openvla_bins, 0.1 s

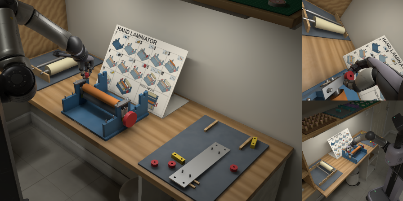R -279 -111 1605, -2 85 53, 33 -49 80, 19, tips 12 23 104, 20 55 105, 5 56 105, -8 36 47. Base. Camera 1779, 2 -84 -54

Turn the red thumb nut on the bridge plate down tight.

128 128 128 128 129 128 16 128 128 128 128 128 128 128 128 128 128 128 128 128 128 128
